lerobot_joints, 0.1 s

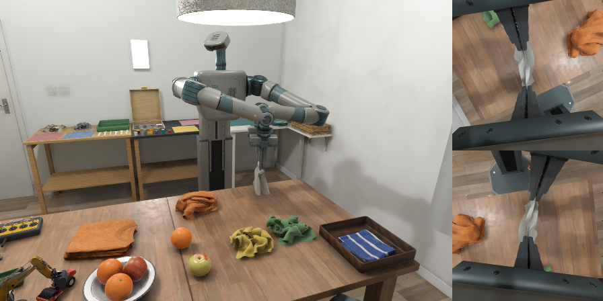R joints 94 5 -110 89 102 -70 -84, 551 73 202, -12 3 -99, 28 96 0, 2. L joints 68 34 -82 135 67 -98 81, 436 108 204, 11 -4 -99, -28 -96 0, 3. Torso joints 785. Base. Camera 1727 -461 712, -91 27 -32, 28 96 0
{"right_j1.pos": 94.3, "right_j2.pos": 5.1, "right_j3.pos": -110.1, "right_j4.pos": 88.8, "right_j5.pos": 102.1, "right_j6.pos": -69.5, "right_j7.pos": -84.1, "right_grip.pos": 1, "left_j1.pos": 68.3, "left_j2.pos": 33.9, "left_j3.pos": -81.8, "left_j4.pos": 134.5, "left_j5.pos": 67.4, "left_j6.pos": -98.3, "left_j7.pos": 80.8, "left_grip.pos": 2, "t1.pos": 785.3, "forward.pos": 0.0, "left.pos": 0.0, "turn_left.pos": 0.0}

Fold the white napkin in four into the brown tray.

{"right_j1.pos": 95.8, "right_j2.pos": 6.8, "right_j3.pos": -109.6, "right_j4.pos": 90.4, "right_j5.pos": 102.9, "right_j6.pos": -69.3, "right_j7.pos": -76.0, "right_grip.pos": 0, "left_j1.pos": 70.7, "left_j2.pos": 35.6, "left_j3.pos": -80.8, "left_j4.pos": 133.8, "left_j5.pos": 70.6, "left_j6.pos": -96.7, "left_j7.pos": 70.4, "left_grip.pos": 0, "t1.pos": 785.3, "forward.pos": -0.1, "left.pos": 0.0, "turn_left.pos": 0.0}
